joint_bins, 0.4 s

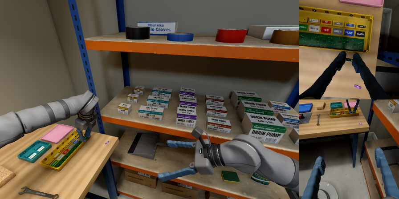R joints 32 63 -41 137 -122 53 -22, 438 -102 152, 39 75 -54, 91 -40 11, 124. L joints 87 31 -96 71 -142 105 74, 677 285 59, 14 29 -95, 91 -41 1, 16. Camera 110 -8 602, 86 -8 -50, -9 -100 0

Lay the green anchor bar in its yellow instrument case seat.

128 128 128 128 128 128 128 255 127 179 130 172 131 124 127 31
